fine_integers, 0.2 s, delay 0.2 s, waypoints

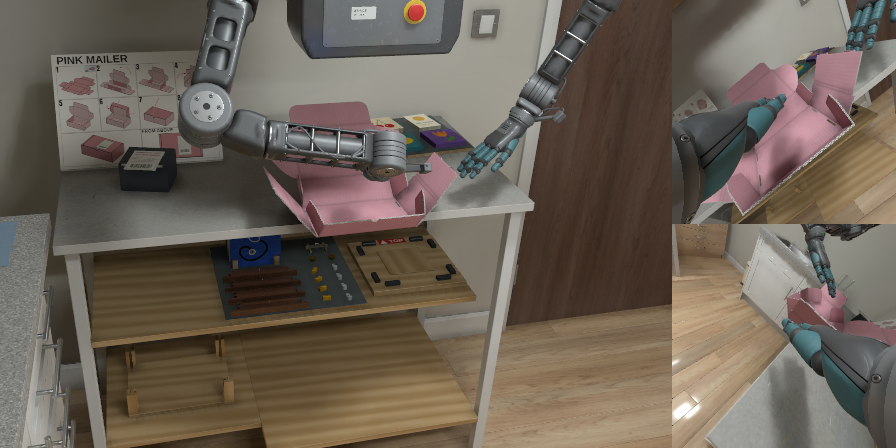R 28 -366 973, -1 -1 -100, -25 97 0, 30, tips 55 104 74, 27 143 97, 4 153 102, -18 144 97. L -94 -10 995, 19 -2 -98, -97 14 -19, 29, tips 56 -104 74, 27 -143 96, 4 -152 103, -18 -145 97. Base. Camera -1503 495 1732, 85 -25 -47, -26 -96 4
2812,-36608,97273,3879,-31074,67,2957,5528,10378,7428,2668,14343,9686,422,15327,10203,-1786,14450,9712,-9378,-973,99501,-19674,22747,-2121,2859,5563,-10419,7398,2682,-14348,9645,444,-15207,10322,-1770,-14514,9705,0,0,0

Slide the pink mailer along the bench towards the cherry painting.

2879,-36545,97258,3893,-31082,64,2937,5607,10370,7431,2680,14262,9682,431,15324,10207,-1761,14540,9721,-9666,-1206,99911,-19724,22535,-2274,2852,5566,-10446,7410,2679,-14290,9677,460,-15296,10200,-1768,-14512,9709,49,-1,-6
